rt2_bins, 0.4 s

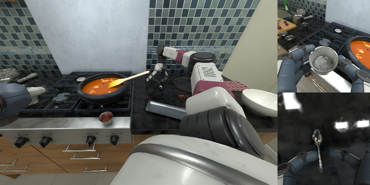R 420 -718 958, -8 18 -98, 80 60 4, 22, tips 0 -21 129, 23 100 132, 0 19 130, -23 98 133. L 595 -54 1145, 86 -31 -40, -34 -94 1, 57, tips 0 38 145, 23 -28 146, 0 -37 147, -23 -32 147. Camera 163 -72 1317, 48 -67 -57, -81 -58 0

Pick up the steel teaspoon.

0 132 109 126 129 129 128 211 128 128 128 128 128 128 128 128 128 128 128 128 128 128 128 128 128 128 169 128 128 128 128 128 128 128 128 128 128 128 128
